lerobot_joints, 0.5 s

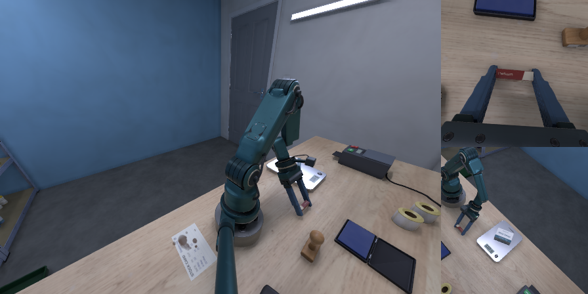R joints -49 32 123 122 -45 144, 220 77 19, 42 -42 -80, -70 -71 0, 52. Camera -13 -310 435, -12 88 -47, 99 14 0
{"j1.pos": -49.4, "j2.pos": 32.1, "j3.pos": 123.0, "j4.pos": 122.3, "j5.pos": -44.9, "j6.pos": 143.6, "grip.pos": 65}

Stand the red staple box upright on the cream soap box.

{"j1.pos": -49.6, "j2.pos": 20.3, "j3.pos": 118.9, "j4.pos": 132.9, "j5.pos": -55.2, "j6.pos": 127.0, "grip.pos": 52}
